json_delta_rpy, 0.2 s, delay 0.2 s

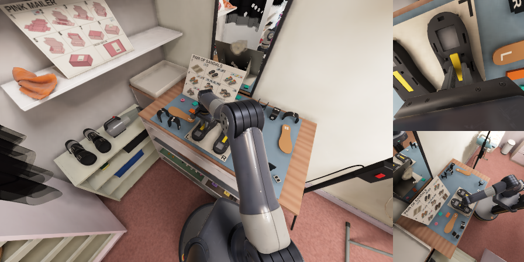R 459 460 58, 1 -1 -100, 0 100 -1, 17. Base. Camera 1 198 707, 48 34 -81, 58 -82 0

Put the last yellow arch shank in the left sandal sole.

{"arm": {"position": {"x": 0.3, "y": -0.2, "z": 0.5}, "grip": 0.29}}
